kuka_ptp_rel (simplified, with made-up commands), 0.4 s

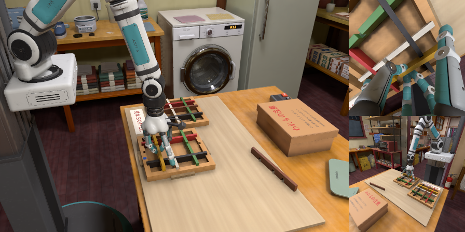R joints 25 37 126 -6 16 162, 424 -178 62, 1 -3 -100, -100 3 -1, 6, tips 0 -11 146, 100 -33 140, 6 9 146, -6 9 146, -96 -31 143. Torso joints 784. Base. Camera 277 -1018 710, 21 83 -51, 97 -25 -1

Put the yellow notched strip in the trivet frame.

PTP_REL {A1 0.03, A2 0.67, A3 -0.16, A4 -0.19, A5 -0.50, A6 0.17}
GRIP(12.7)
SET_middle({middle_x 1.1, middle_y -0.2, middle_z 0.4})
